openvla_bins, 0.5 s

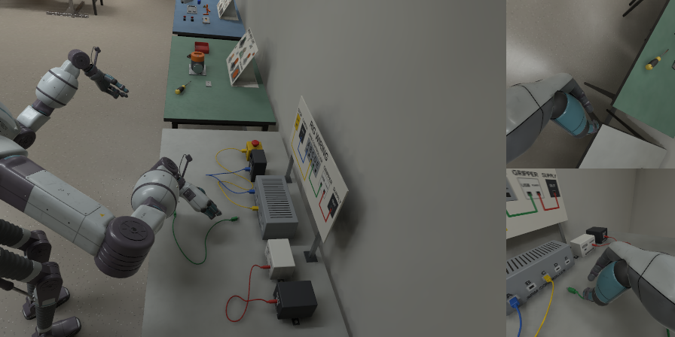R -148 161 1314, 47 46 75, 52 55 -66, 8, tips 22 38 154, 24 79 155, 9 54 93. L -662 -390 1719, 86 44 25, 42 -35 -84, 10, tips 22 -36 153, 23 -80 155, 9 -54 93. Base. Camera 1885, 14 -75 -65

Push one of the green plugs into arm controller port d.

140 149 149 146 175 151 18 128 128 128 128 128 128 128 128 128 128 128 128 128 128 128 23 128 128 128 128 128 128 128 128 128 128 128 128
